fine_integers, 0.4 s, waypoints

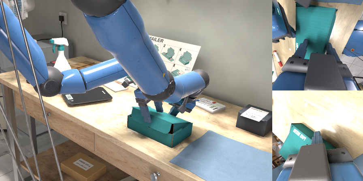R 668 -118 43, 12 49 -86, 51 -78 -37, 0. L 551 -98 89, 20 -22 -95, -97 11 -23, 66. Base. Camera -372 -591 597, 79 49 -37, 55 -84 5
66840,-11797,4316,-25696,-6660,-3432,0,55116,-9840,8859,-20403,23361,-4727,6636,0,0,0

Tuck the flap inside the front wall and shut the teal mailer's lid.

66510,-11661,4080,-25659,-6657,-3274,18,56394,-10096,9802,-21280,24207,-3349,6400,24,50,2
